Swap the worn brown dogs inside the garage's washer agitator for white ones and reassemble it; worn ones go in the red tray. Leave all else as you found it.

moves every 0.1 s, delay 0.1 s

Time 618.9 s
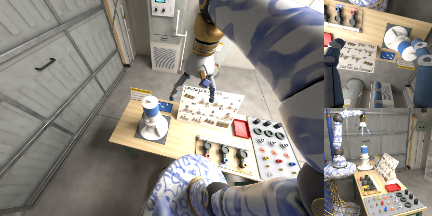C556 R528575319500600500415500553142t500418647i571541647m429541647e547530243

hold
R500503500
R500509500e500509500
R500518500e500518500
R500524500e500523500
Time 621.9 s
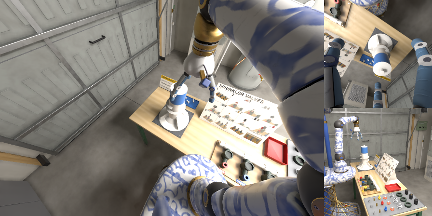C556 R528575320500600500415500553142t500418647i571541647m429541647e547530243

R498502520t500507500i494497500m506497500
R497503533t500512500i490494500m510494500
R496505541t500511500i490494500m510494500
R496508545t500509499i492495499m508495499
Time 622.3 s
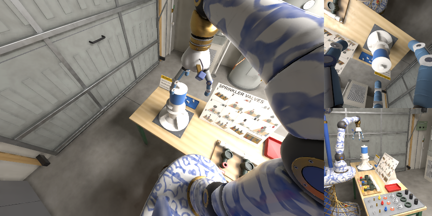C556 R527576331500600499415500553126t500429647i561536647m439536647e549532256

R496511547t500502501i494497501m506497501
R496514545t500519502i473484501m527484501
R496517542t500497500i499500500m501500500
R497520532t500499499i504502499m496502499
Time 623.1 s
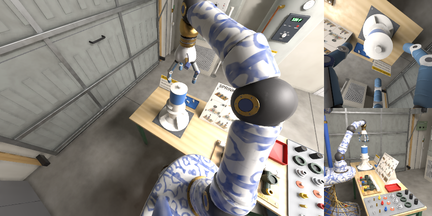C556 R524588355500600500415500553115t500434647i557533647m443533647e549543281

hold
R500509500
R500519500
R500527499
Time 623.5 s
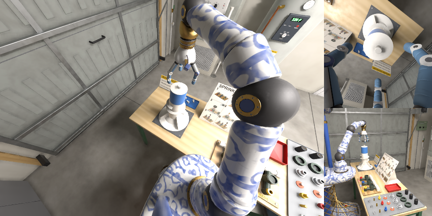C556 R524591355500600500415500553116t500434647i557533647m443533647e550543280

R500531499
R500534500
R500534500
R500533500
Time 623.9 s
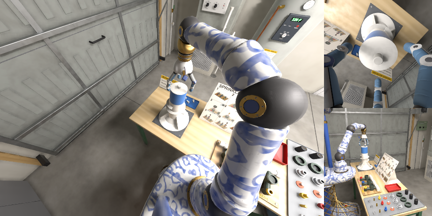C556 R524603355500600500415500553116t500434647i557533647m443533647e551542279

R500530500
R500525500
R500518499
R500509499
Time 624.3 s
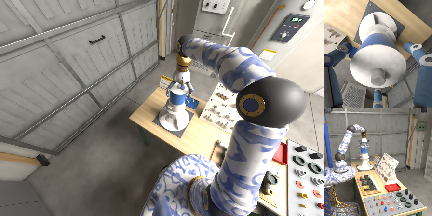C556 R524616355500600500415500553116t500434647i557533647m443533647e552543280

hold
hold
Rt500504500i499499500m501499500
Rt500510500i494496500m506496500
Rt500513500i491495499m509495499
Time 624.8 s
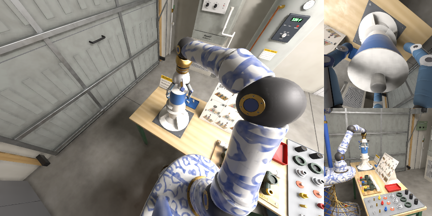C556 R524617355500600500415500553111t500438647i556532647m444532647e552543280

Rt500509500i491495500m509495500
Rt500505500i491495500m509495500
Rt500491500i495497500m505497500
Rt500496500i495497500m505497500
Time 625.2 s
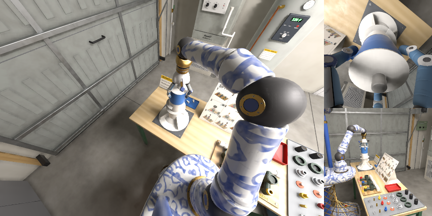C556 R524617355500600500415500553093t500445647i547527647m453527647e552543280

R500500500t500503500i488494499m511494499
Rt500512500i482490498m518490498
Rt500511500i483491498
Rm517492498
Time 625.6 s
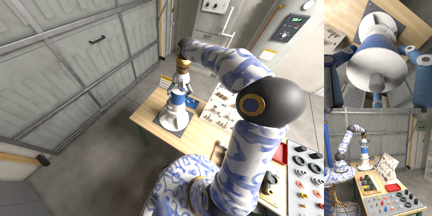C556 R524617355500600500415500553090t500445647i546525647m454524647e552543280

hold
Rm516493498
Ri483493498
hold
R500498500
R500489500
R500479500
R500471500
R499469500
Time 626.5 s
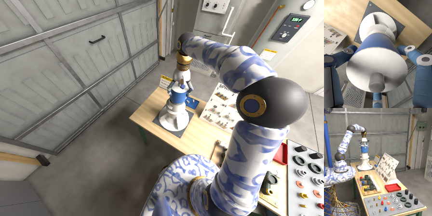C556 R524611355500600500415500553090t500445647i546525647m454524647e551542279

R494472501
R487477503
R473480507
R461482510m517494498
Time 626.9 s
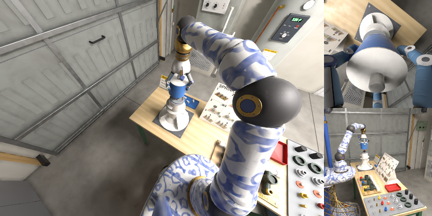C556 R518599357500600500415500553090t500445647i546525647m454524647e548544282

R452491511
R449503511
R452517511
R457529511
